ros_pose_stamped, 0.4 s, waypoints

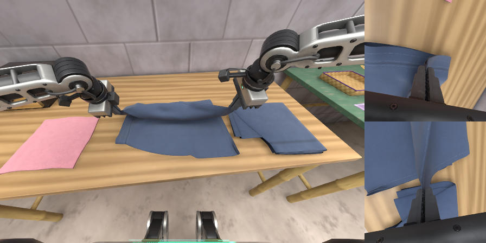R 454 -188 937, 31 3 -95, 95 10 31, 3. L 471 260 896, 40 5 -91, 91 10 41, 3. Base. Head 0 48. Camera 119 0 1226, 67 0 -74, 0 -100 0
right_pose: {position: {x: 0.4536, y: -0.1878, z: 0.9372}, orientation: {x: 0.660, y: 0.735, z: 0.117, w: 0.104}}
right_gripper: {position: 0.0028}
left_pose: {position: {x: 0.4712, y: 0.2605, z: 0.8963}, orientation: {x: 0.652, y: 0.729, z: 0.155, w: 0.139}}
left_gripper: {position: 0.0033}
base: {forward: 0.0000, left: 0.0000, turn_left: 0.000}
head: {pan: 0.001, tilt: 0.839}

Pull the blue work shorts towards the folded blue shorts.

right_pose: {position: {x: 0.3696, y: -0.1968, z: 0.8689}, orientation: {x: 0.658, y: 0.733, z: 0.128, w: 0.114}}
right_gripper: {position: 0.0057}
left_pose: {position: {x: 0.4185, y: 0.2547, z: 0.8618}, orientation: {x: 0.642, y: 0.716, z: 0.205, w: 0.182}}
left_gripper: {position: 0.0050}
base: {forward: 0.0001, left: 0.0000, turn_left: 0.000}
